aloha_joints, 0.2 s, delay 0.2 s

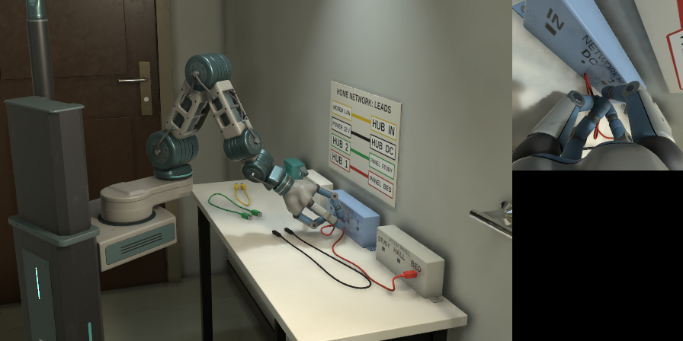R joints 4 80 24 135 -29 -23 40, 427 -433 51, 52 -60 -61, -62 -75 21, 7, tips 0 0 153, 23 0 158, 0 27 164, 13 0 135. Torso joints 539. Base. Camera -942 -1349 666, 72 63 -28, 66 -75 0
[0.068, 1.391, 0.414, 2.359, -0.508, -0.399, 0.692, 0.05, 0.000, 0.000, 0.153, 0.023, 0.000, 0.158, 0.000, 0.027, 0.164, 0.013, 0.000, 0.135, 0.539, 0.000, 0.000, 0.000]

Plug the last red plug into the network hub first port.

[0.134, 1.399, 0.332, 2.367, -0.494, -0.146, 0.669, 0.00, 0.000, 0.017, 0.142, 0.023, 0.000, 0.158, 0.000, 0.005, 0.155, 0.012, 0.000, 0.138, 0.539, 0.000, 0.000, -0.001]
